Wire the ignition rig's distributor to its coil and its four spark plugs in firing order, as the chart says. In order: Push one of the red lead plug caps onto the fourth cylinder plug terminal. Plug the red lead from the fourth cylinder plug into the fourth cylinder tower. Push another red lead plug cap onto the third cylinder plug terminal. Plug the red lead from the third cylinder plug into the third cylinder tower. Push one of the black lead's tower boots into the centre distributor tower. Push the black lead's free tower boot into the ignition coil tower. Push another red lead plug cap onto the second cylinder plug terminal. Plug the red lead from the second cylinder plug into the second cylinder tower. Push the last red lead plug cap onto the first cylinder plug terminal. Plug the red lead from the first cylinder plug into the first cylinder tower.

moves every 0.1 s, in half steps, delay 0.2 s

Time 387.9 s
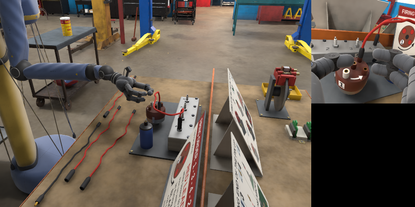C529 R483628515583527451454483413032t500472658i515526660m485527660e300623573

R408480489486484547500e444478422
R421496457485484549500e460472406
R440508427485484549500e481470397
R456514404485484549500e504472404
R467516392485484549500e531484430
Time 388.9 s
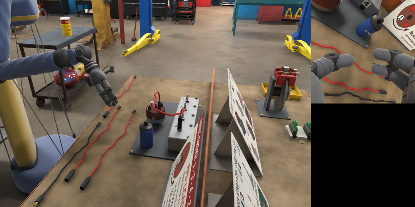C529 R451631482549575456516443420032t500472658i515527660m485527660e299615541

R477520390492478548500
R477520390495476547500
R477520395498476546500
R477516395500472546500
R480516398502470542500
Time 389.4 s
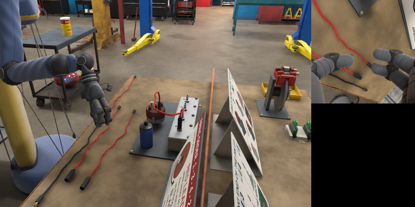C529 R444639451523587457557452433032t500472658i515527660m485527660e323612535

R481516401503468540500
R481516401506466540500
R479516407508466536500
R482520420506468531500
R485524435506472523500e516432411
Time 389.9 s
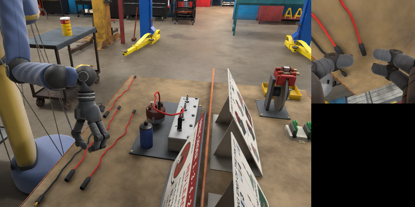C529 R439645423499593463588483455032t500472658i515527660m485527660e340599516

R489528458503482515500
R492528477500490509500
R496522491501494503500
R496514498
hold
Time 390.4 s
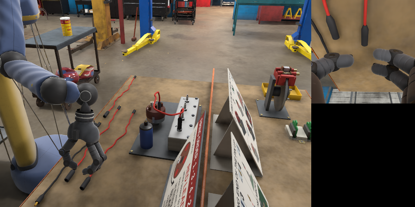C529 R436653409489593465596501473032t500472658i515527660m485527660e341588502

hold
hold
hold
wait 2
R500496504
hold
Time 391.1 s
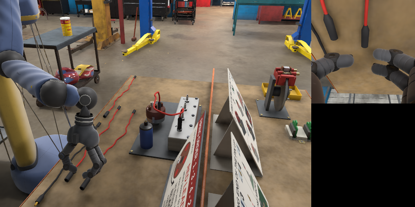C529 R435655409490593466596500473032t500472658i515527660m485527660e341588502

hold
hold
R499508506
R501520510500498500500
R503534515500496500500
R505542516498494499500
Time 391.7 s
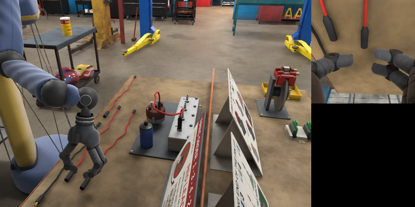C529 R436657410490593466596500473032t500472658i515527660m485527660e340588502

R502540513
R501532507
R500520504
R497510501
R497502501
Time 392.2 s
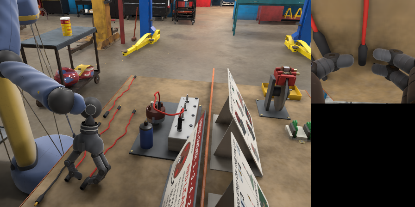C529 R437668413491593465597501476032t500472658i515527660m485527660e338588500

hold
hold
hold
R499498502
hold
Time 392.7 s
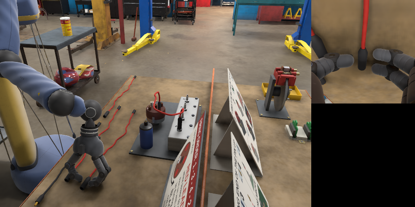C529 R437669413491593465597500476032t500472658i515526660m485527660e337587500

R497500501
hold
Rt500505500i500496500m500496500
Rm500495500
Rt500505500
Rt500503500i500496501m500495500
R498498504i500496501m500495500
Rt500502500i500496501m500495500
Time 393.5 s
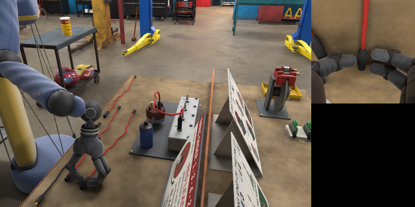C529 R437669412491593465597500476022t500477658i515522659m485522660e338587500

Rt500503500i500496501m500495500
Rt500504500i500496501m500495500
Rt500504500i500496501m500495500
Rt500501500i500496501m500495500
R497500501t500499500i500500501m500499500
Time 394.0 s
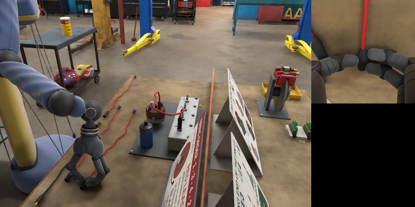C529 R437669413491593465597500476012t500481659i515516660m485515660e338587500

Rt500505496i500496498m500496497
Rt500512493i500492496m500492495
Rt500517491i500488494m500488493
R496500503t500516491i500489494
Rt500517491i500488495m500486493
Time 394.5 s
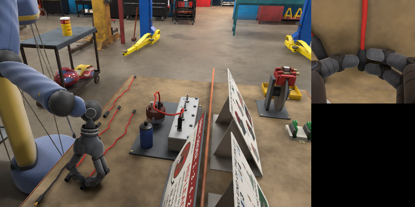C529 R437669413491593465597500476010t500481658i515514659m485514660e338587500

Rt500517490
hold
Ri500489494m500485492
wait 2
R497490501
R497484501
R498472504498500495500t500515491i500490495m500486493
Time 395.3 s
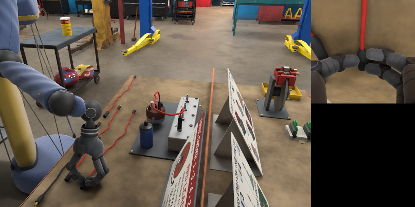C529 R437669413491593465597500476010t500482659i515514659m485514660e338587500

R499460506498500487500t500512493i500493497m500489495
R499446506494500477500
R500436509494500465500t500514492i500491496m500488494
R499428511494500456500t500515490i500490494m500487492
R502426513495498450500t500517490i500489494m500485492
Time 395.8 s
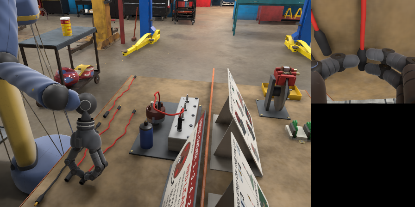C529 R438659413504592462596487476010t500482659i515514660m485514660e327593504

R507428520502496449500t500517489
R514430528510494448500e472534548
R522434539521492452500e512530545
R525438545529490459500
R532444547537490465500e561498501
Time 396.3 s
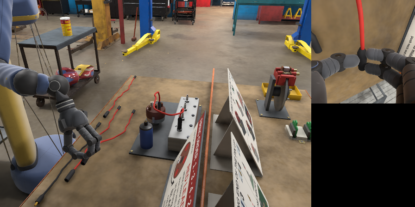C529 R441640419545583466581447477009t500482659i515513659m485514660e315603516

R532446547545490472500e542468456
R530446546551490477500e519446422
R527448542554492484500e507434411
R526448541557496487500e507430411
R526448541558498490500e500428416
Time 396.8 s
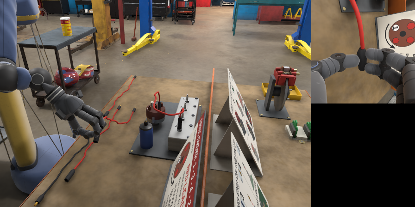C529 R450625432568573500567438459009t500482659i515513659m485514660e322596507

R526450544557500492500e497430421
R528454545555502495500e504440438
R537460549555508495500e511456458
R547464552555512495500e512474477
R556470560550518495500e503494495
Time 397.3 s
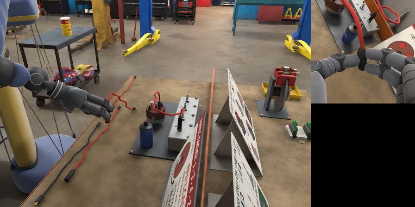C529 R458613445573560532562462432009t500482659i515513659m485514660e320582492

R564472566546526495500e490512510
R570470576538532493500e483532532
R574472583532534492500e500560564
R580474584523530492500
R588478581514524491500
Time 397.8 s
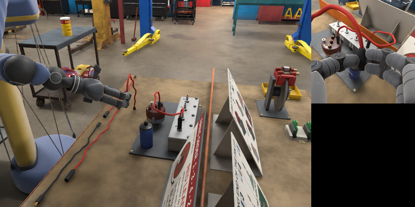C529 R475605463583543536542493410009t500482659i515513659m485514660e317589498

R594484573507514495500
R595496565504506497500
R596502554
R595508551
R593514546
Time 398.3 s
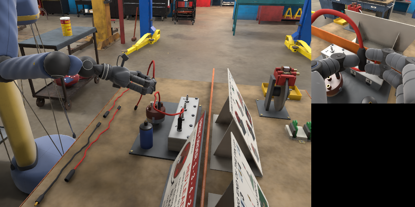C529 R501602482589536527529500404009t500482659i515513659m485514660e333597511

R591522542
R585532537
R579542531
R565550523
R550552518
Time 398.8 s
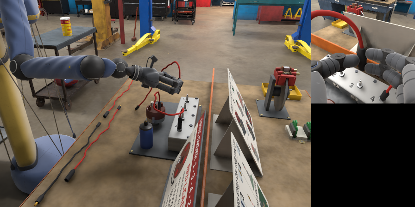C529 R526609493589536527529500404009t500482659i515513659m485514660e353596517

R530552512
R509546505
R488536498
R473526495t500516489i500491496m500486492
R465516493t500514491i500493497m500487493
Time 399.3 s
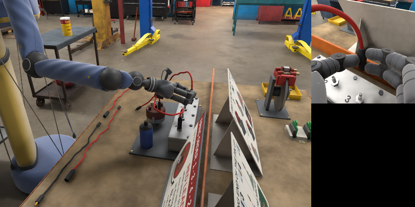C529 R536623496589536527529500404009t500482659i515513659m485514660e358596520

R464508492t500512492i500494498m500489494
R470502493
R480500496
hold
R496496500
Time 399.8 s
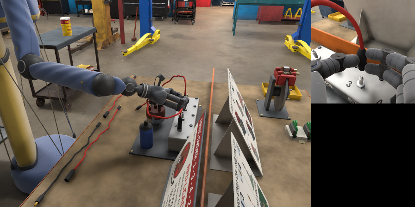C529 R528628494590536526528500404009t500482659i515513660m485514660e352599520

hold
hold
hold
hold
hold
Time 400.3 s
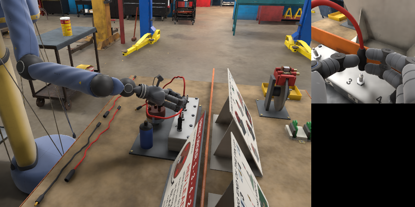C529 R527628494590536526528500404009t500482659i515513660m485514660e351599520

R496494500
hold
hold
hold
R495502502501500498500
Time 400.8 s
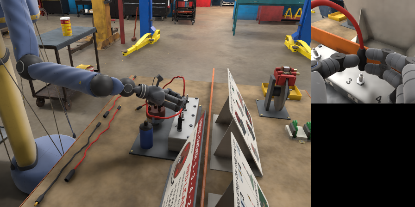C529 R527627493590536526528500404009t500482659i515513660m485514660e351599520

R493508501503500499500
R493514501505500498500
R493518501506500497500
R495518502505500498500
R499514502
